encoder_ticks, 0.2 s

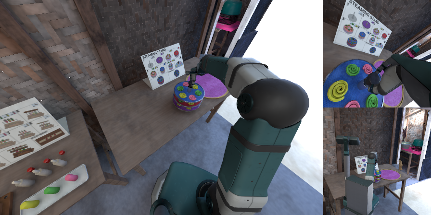R joints -23 24 90 29 0, 630 256 224, 0 0 -100, 92 39 0, 21, tips 13 21 125, 17 69 126, 6 45 70. Torso joints 565. Base. Head 24 53. Camera 8 203 709, 55 25 -80, 41 -91 0
1789,2320,3075,2375,2046,21,13,21,125,17,69,126,6,45,70,565,0,0,2048,2323,2649

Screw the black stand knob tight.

1789,2319,3075,2377,2046,7,18,20,125,15,70,126,6,45,69,565,0,0,2048,2323,2648
